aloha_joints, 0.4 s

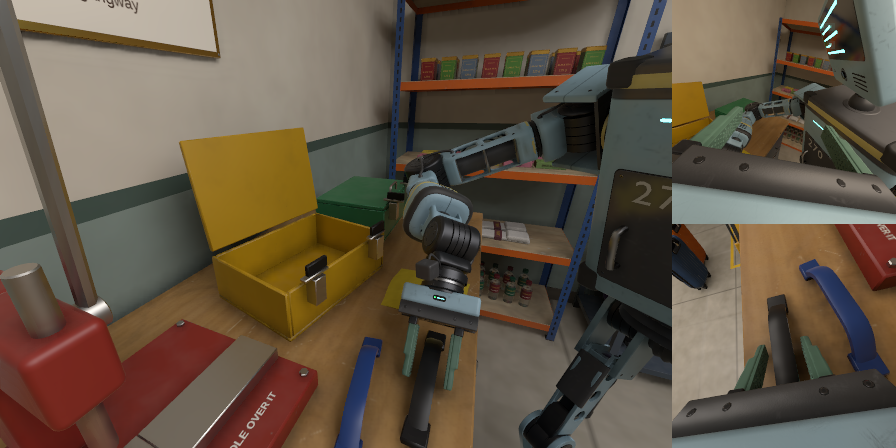R joints 75 38 -83 106 -135 46 31, 520 -61 21, 49 50 -72, 71 -71 -1, 46. L joints 77 21 -14 105 -51 84 -26, 349 85 474, -41 -91 -7, -91 42 -5, 110. Torso joints 492. Camera 748 196 390, -31 -87 -38, -94 34 -2
[1.335, 0.362, -0.251, 1.832, -0.886, 1.464, -0.453, 1.00, 1.311, 0.667, -1.440, 1.844, -2.351, 0.801, 0.541, 0.42, 0.492]

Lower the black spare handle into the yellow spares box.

[1.336, 0.362, -0.251, 1.832, -0.886, 1.464, -0.453, 1.00, 1.310, 0.664, -1.440, 1.838, -2.353, 0.799, 0.539, 0.06, 0.492]
